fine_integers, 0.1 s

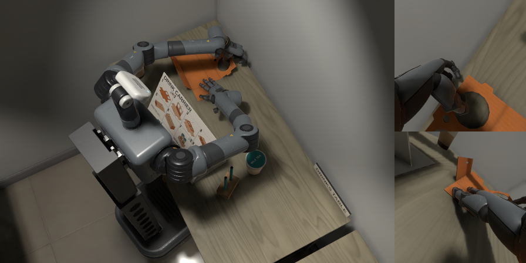R 516 105 -26, 0 11 -99, 12 99 11, 47, tips 70 88 85, 34 146 93, 6 158 95, -22 148 93. L 712 178 44, -6 4 -100, -81 59 7, 25, tips 17 -18 108, 27 -75 109, 6 -44 75, -13 -40 66. Base. Camera -148 -685 1792, 24 35 -90, 77 -64 -4
51612,10507,-2638,-1914,-31211,-1778,4698,7040,8847,8467,3374,14595,9272,560,15795,9497,-2230,14791,9270,71205,17762,4431,14101,-27662,-973,2530,1707,-1766,10780,2656,-7499,10866,560,-4392,7505,-1310,-4016,6643,0,0,0

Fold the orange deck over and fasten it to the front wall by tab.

51705,10376,-3523,-1921,-31346,-1269,4798,7140,8547,8767,3391,14592,9291,560,15502,9964,-2267,14738,9277,71310,17816,4347,14094,-27651,-967,2560,1763,-1768,10703,2629,-7518,10870,560,-4379,7548,-1313,-4023,6643,5,0,3
